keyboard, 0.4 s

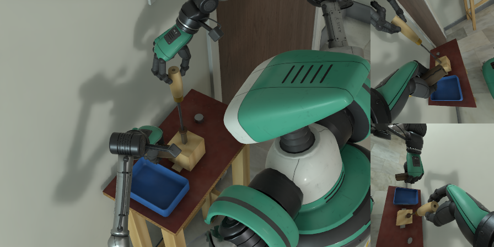R -128 1138 1069, 1 100 0, -91 1 -42, 24, tips 15 27 124, 24 65 125, 6 66 125, -10 42 56, -22 42 51. L -186 1270 908, 0 100 0, -23 0 -97, 0, tips 15 -41 123, 21 -52 124, 5 -47 123, -13 -47 122, -28 -54 108. Base. Camera 1493, -7 78 62, 100 9 0

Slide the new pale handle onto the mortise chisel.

R> a1 f9 s1 x15
